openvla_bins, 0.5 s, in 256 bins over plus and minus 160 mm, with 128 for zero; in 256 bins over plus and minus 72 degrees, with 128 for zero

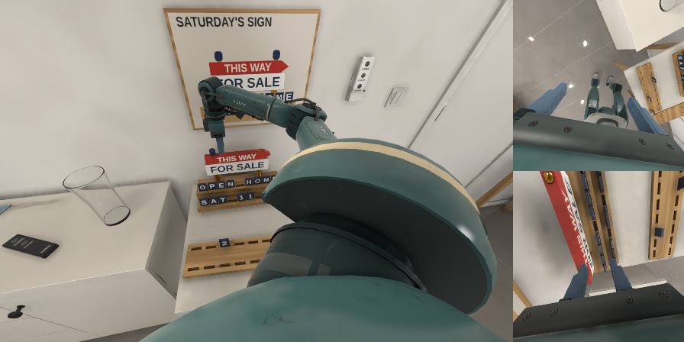R -134 -89 671, 1 76 65, 17 64 -75, 39. L -387 106 42, 0 77 64, 53 -55 65, 110. Base. Head -58 40. Camera 649, 0 -77 -64

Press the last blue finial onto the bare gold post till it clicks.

216 165 120 128 128 128 91 128 128 128 128 128 128 255 128 128 128 128 128
